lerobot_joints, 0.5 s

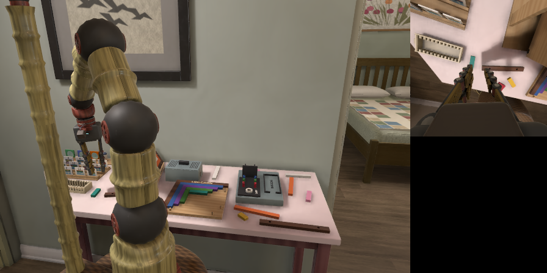R joints -59 -1 32 92 -4 59 27, 305 434 118, 3 -5 -100, 57 -82 6, 30. Torso joints 22. Base. Camera -419 -391 596, 85 41 -33, 43 -90 -1
{"j1.pos": -59.3, "j2.pos": -0.9, "j3.pos": 31.8, "j4.pos": 91.9, "j5.pos": -3.8, "j6.pos": 58.6, "j7.pos": 26.9, "grip.pos": 23, "t1.pos": 22.1, "forward.pos": 0.0, "left.pos": 0.0, "turn_left.pos": 0.0}

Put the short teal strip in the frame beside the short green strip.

{"j1.pos": -59.3, "j2.pos": 2.2, "j3.pos": 35.6, "j4.pos": 92.4, "j5.pos": -0.3, "j6.pos": 49.7, "j7.pos": 39.2, "grip.pos": 23, "t1.pos": 22.0, "forward.pos": 0.2, "left.pos": 0.0, "turn_left.pos": 0.0}
